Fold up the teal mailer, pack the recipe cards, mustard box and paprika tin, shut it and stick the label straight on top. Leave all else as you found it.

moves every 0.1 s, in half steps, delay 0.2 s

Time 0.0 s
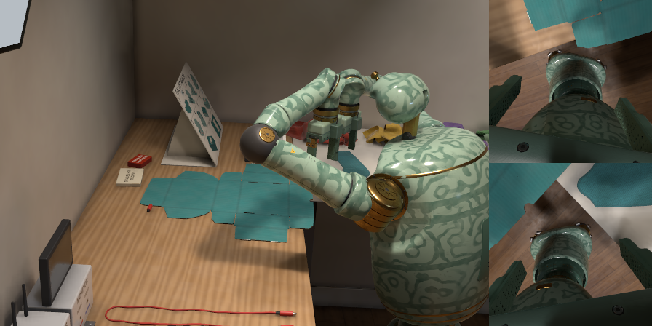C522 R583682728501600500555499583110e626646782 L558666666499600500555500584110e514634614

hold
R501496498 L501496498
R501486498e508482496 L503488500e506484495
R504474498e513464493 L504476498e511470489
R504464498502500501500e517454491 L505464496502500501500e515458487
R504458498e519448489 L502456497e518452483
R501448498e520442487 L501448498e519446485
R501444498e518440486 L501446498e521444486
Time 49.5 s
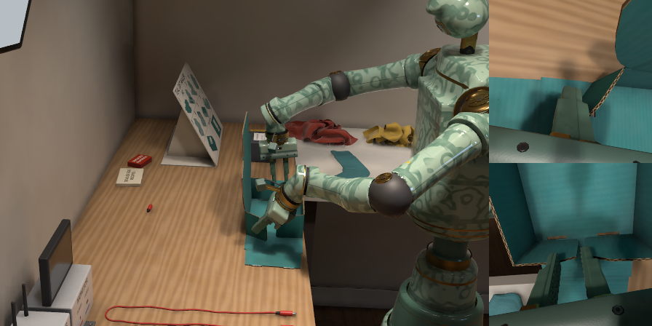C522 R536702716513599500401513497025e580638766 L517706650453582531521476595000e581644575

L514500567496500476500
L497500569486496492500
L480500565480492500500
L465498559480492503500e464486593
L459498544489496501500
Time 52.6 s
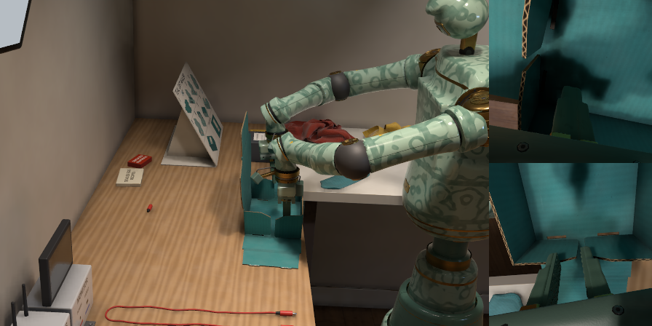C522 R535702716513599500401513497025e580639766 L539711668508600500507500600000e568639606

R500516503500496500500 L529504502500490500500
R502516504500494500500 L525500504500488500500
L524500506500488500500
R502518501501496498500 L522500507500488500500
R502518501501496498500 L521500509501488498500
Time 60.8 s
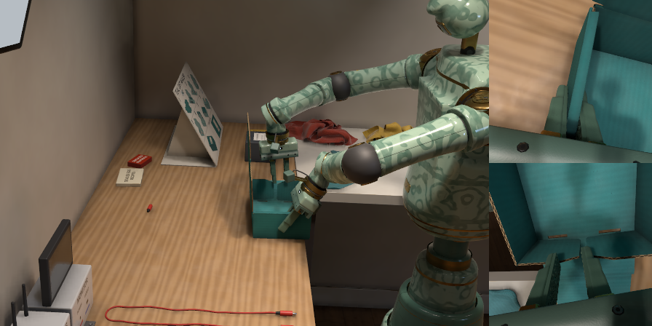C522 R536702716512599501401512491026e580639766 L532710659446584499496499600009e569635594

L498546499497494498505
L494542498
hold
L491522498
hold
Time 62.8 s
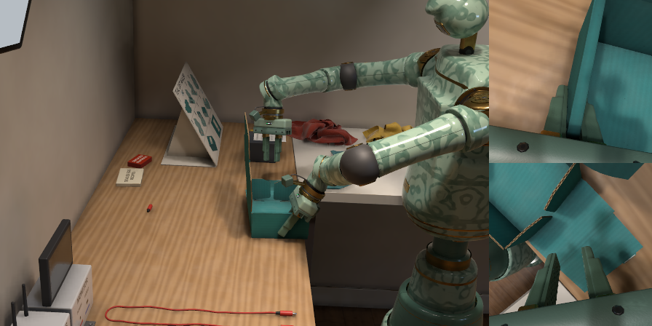C522 R529692735501597474415515550027e591635785 L532713659448585497493499600009e570637595

R500518556492550481493
R501520571490562477500
R499520573490564477493
R499520573491566475500 L500504497502500504500
R499522570491564475495 L500504497506500502500
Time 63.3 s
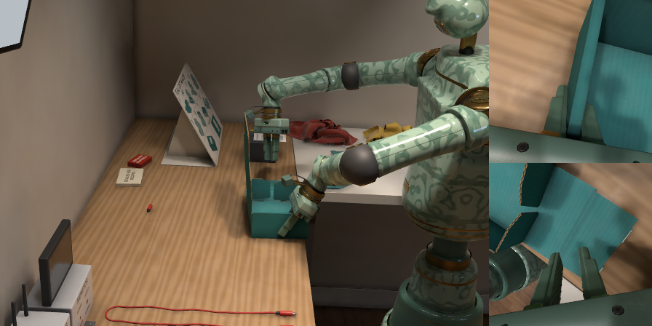C522 R529696746504594467440528575013e595635789 L532713659448585498493499600009e570637595

R500528566491562478500 L498504496509500502500
R501534554492554481493 L500504497510500503500
R502548534494532488500
R500560513
R499562494
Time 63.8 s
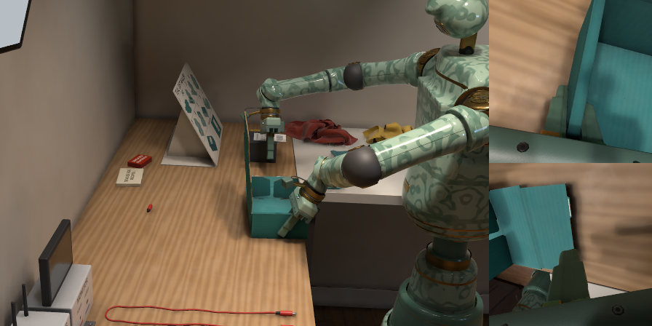C522 R529703763502591458494542590000e598638791 L532713659447585503493493599009e571637592

R500552480502500501500
R502534464
R503510454
R501478456497500500500 L498504499496500502500
R501452460493500500500 L498504499492500501500
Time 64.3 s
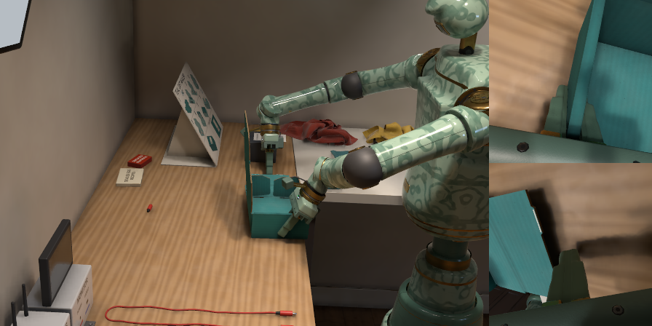C522 R529716759502590458496543590000e596643787 L532713659447585503493493599009e571637592

R501440453486500499500e502476514 L499504504492500501500
R502444448480500500513 L500504507496500502500
R504454442476500499500 L500504507496500505500
R504464440471500498531
R503480437474500498500
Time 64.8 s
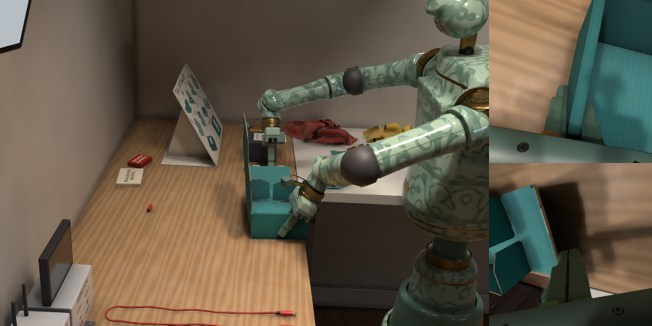C522 R530704747502586449496551586013e597639789 L532713658448585497493499600009e570637595

R503492431480500500522
R504500430486500499500
R504502430490500500506
R504504430
R502506428
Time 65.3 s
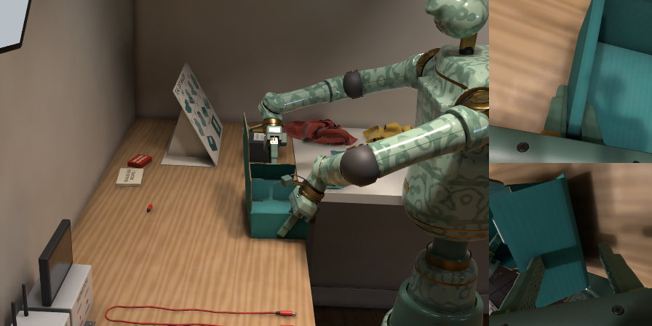C522 R531700730503575434497566575070e596643786 L532713658448585497493499600009e570637595

R504506430
R503506434504500501500
R502508458521500506500
R499512484537500511495
R498514499546502513500e475464490
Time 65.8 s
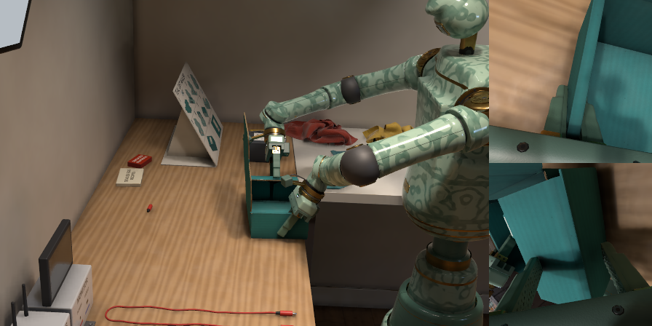C522 R531702712503576435496565576070e592645781 L532713658448585497493499600009e570637595

R496514502546502513491
R494514501546504515500
R494516501544506521488
R493514502542506525500
R490514503540508526500
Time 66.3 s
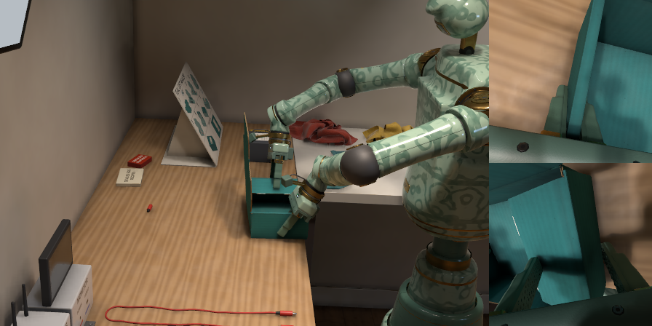C522 R531705711490595470493530595062e586638777 L532713659448585497493499600009e570637595

R489516504531508532500
R489518504522506537493
R488524509510504543500 L502504501498500503500
R487524513501502544489
R493516522498500529500
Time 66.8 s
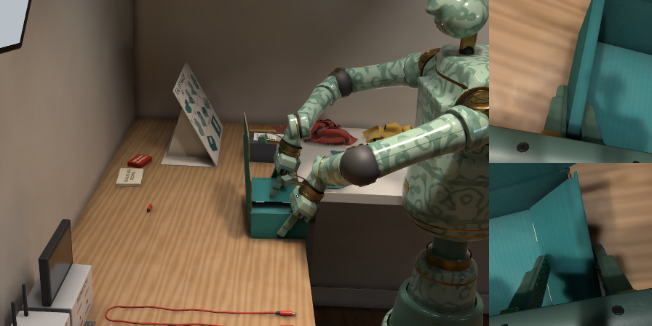C522 R528709712462592498495500600051e584640774 L532713659448585497493499600009e570637595

R496506528500500510475
R497500523
R498500516503500500500
R498502509503500500495
hold
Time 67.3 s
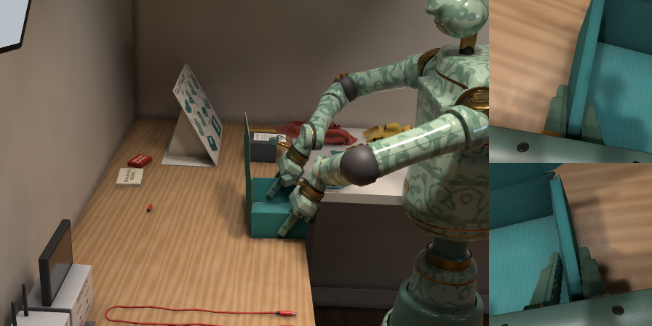C522 R527711716447585496495502600018e589642779 L532713659448585497494499600009e570637596

R498502506
R498502506506502499492
R498502506506502499492
R500502500503500500495
R500502500501500498495
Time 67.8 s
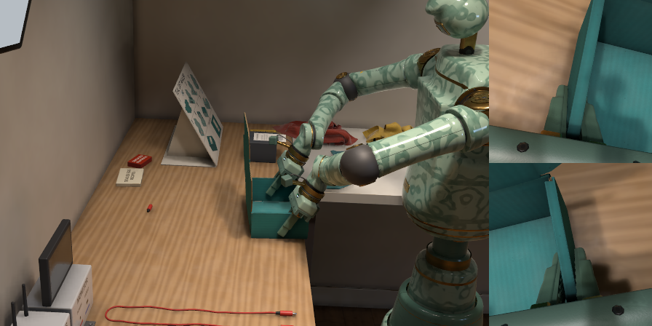C522 R527711716447585497495501600009e589642778 L532713659448585497493499600009e570637595

hold
hold
R502510501
R502516501
R502522501
R502528501
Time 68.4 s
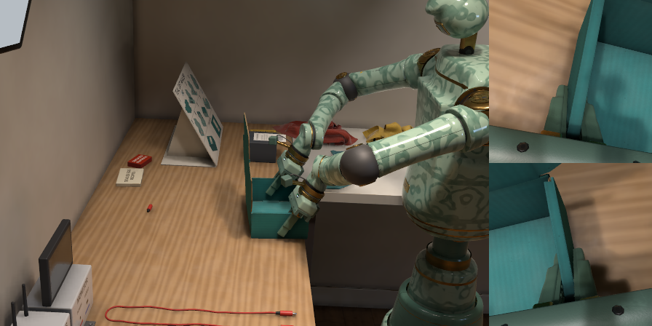C522 R527711716447585497495500600009e589642778 L532713659448586497493499600009e570637596

R500534503
R500540503502502501510
R500544503502502501505
R496534502
R495522504
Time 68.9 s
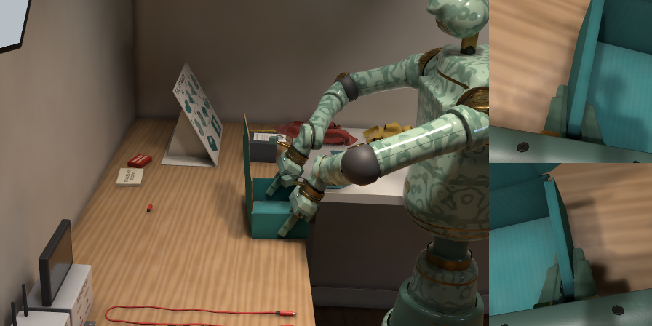C522 R528714716448585497494500600019e589644778 L532713659449586497493499600009e570637596

R495522504500502503500
hold
R493522502502502504486
hold
R493520502
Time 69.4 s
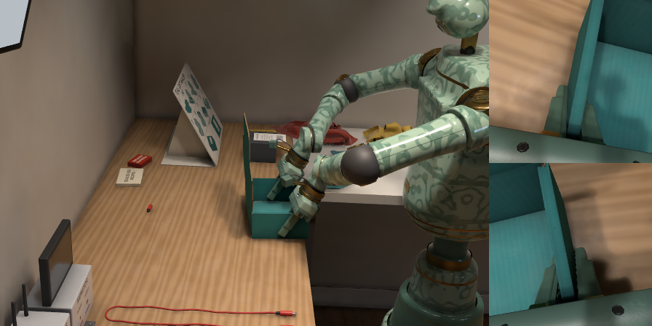C522 R528715716449586496494501600010e589644778 L532713659449586497493499600009e570637596

R493512502
R493506502e498500499
R493504502
hold
hold
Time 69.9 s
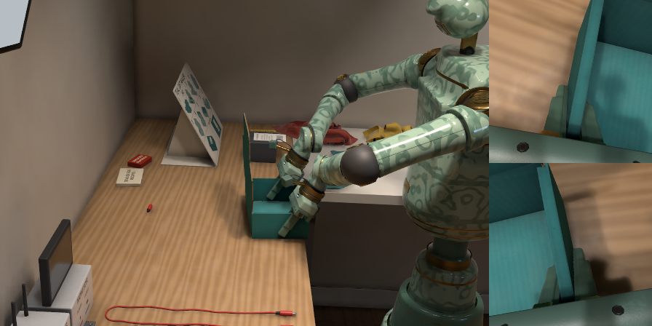C522 R528715716449586497494500600009e588643778 L532713659449586497492499600009e570637595

R490502503 L493502500
R483502502 L486500499
R468500503 L470500500
R455502503 L457500500
R448502502 L452500501e493492515
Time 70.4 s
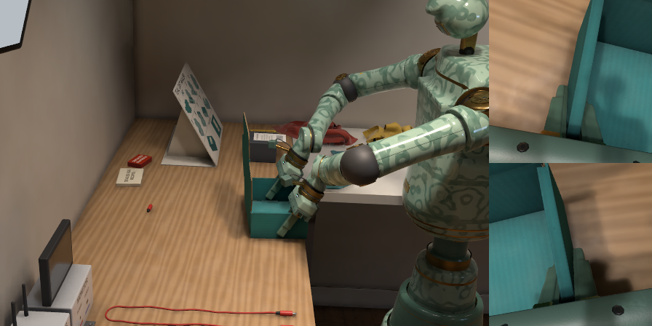C522 R526714716448585496494501600009e587643777 L530713659448585497493499600009e569637596

R452502503502502501500 L454500500
R469498504 L470498500
R488490503501502498519 L490490500498500499519
R506468502503502490500 L510468500500500490500
R520448503503502480500 L520446500500502480500
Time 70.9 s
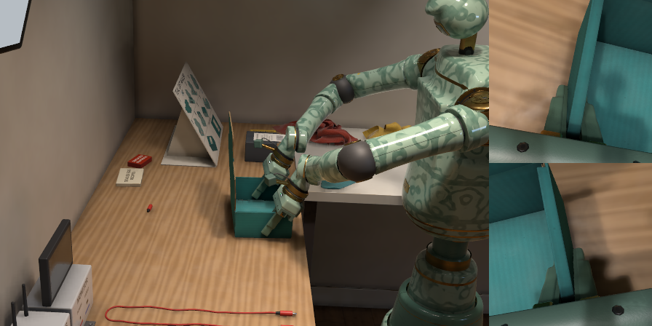C522 R516714716448585496494501600010e584642773 L520713659448585497493499600009e568635598

R524434501502500474500e485446506 L523436500501502473500
R524434501502500471500 L524434501502502471500
R526436500502500471500 L523434503502502471500
R524440498501500473500 L523438503501500473500
R516460499499500482500 L516460502502500481500
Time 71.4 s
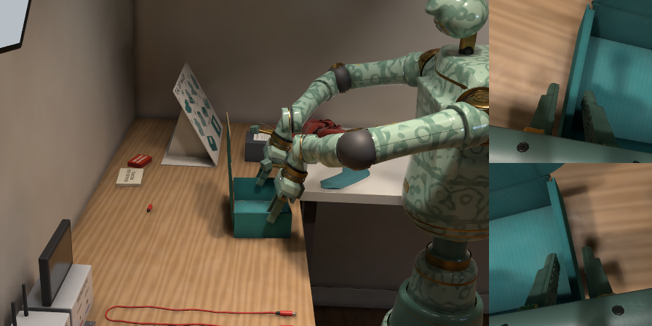C522 R520700717465594499495500600028e581630774 L525699659465594498494500600028e567624595

R507482500
hold
hold
hold
hold
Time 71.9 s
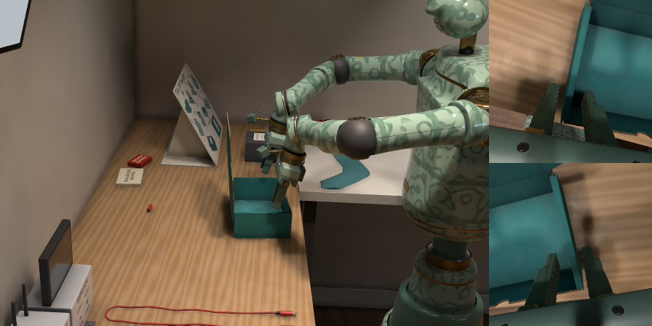C522 R523693717475597498495500600028e580627774 L528692659475597499495500600028e567621594

L503498500
R503498500
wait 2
R502498501 L501500498
hold
R496504499501500506500
R484520498499500517500
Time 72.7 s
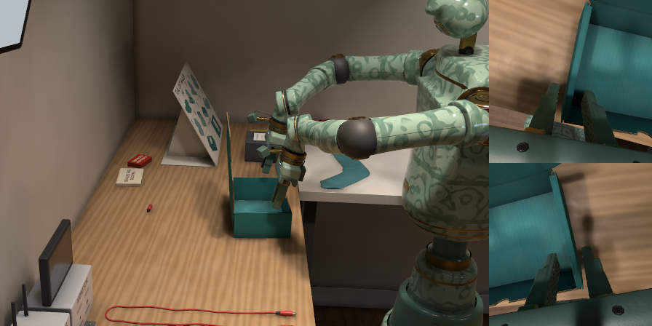C522 R523693717475597498495500600028e580627774 L528692659475597499495500600028e567621594

R472534496499500527500
R468538498498500532500
R471538495498498532500
R478540496499498527500
R484542495498498519500
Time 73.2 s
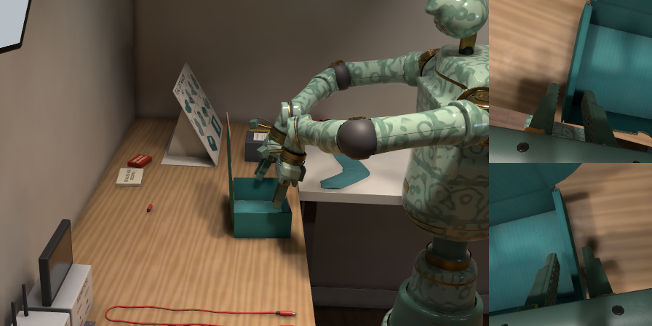C522 R517701716455589498494500600028e582634774 L528692659475597499495500600028e567621594

R491544498499500512500
R497542500499500504494
R502530501
R503516500500500500488
R501510498
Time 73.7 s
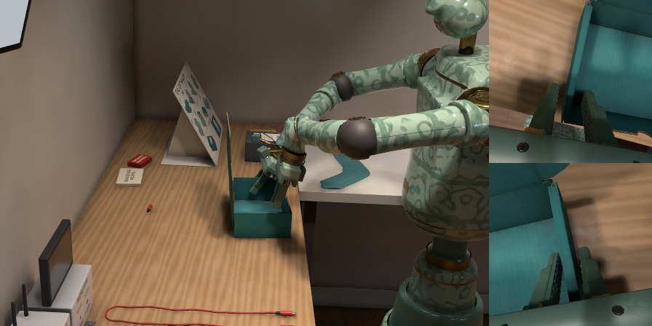C522 R514711716447585497494500600022e584641773 L528692659475597499495500600028e567621594

R500510500500500500497
R500516500
R502522501
R502532501e499508492
R502538501501500498504
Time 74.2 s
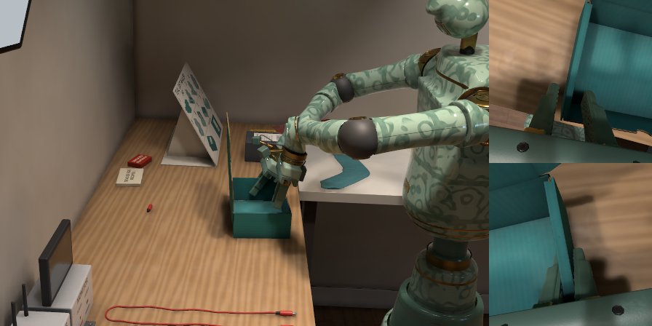C522 R514712716447585496494500600009e584642772 L528692659475597499495500600028e567621594

R502538501
R499528502
hold
hold
hold
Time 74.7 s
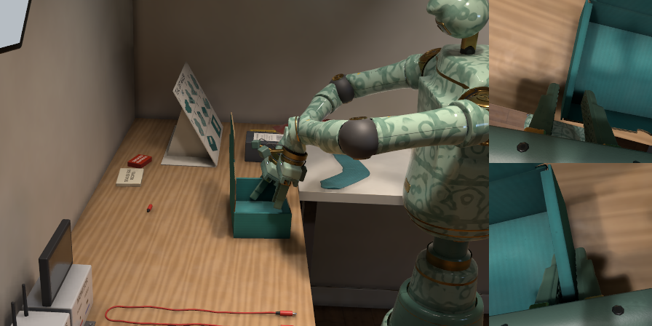C522 R515715715449586497494500600013e584642771 L529692659475597499495500600028e567621594

hold
R495522504501500506487
hold
hold
hold
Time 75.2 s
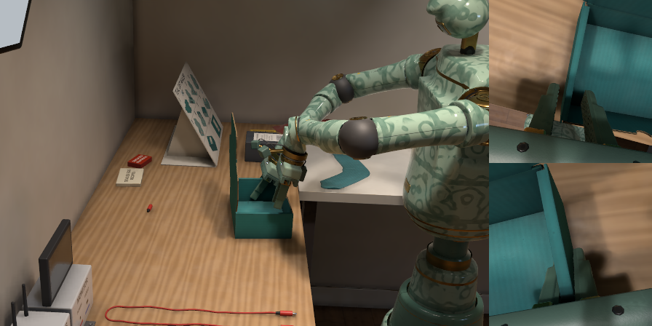C522 R515715715450586496493500600009e583642771 L529692659475597499495500600028e567621594

hold
R495512504
R495500504501502508510
R495492504501502508509
R498482503501500506514
R507464500500500493500
R517442501502500481500
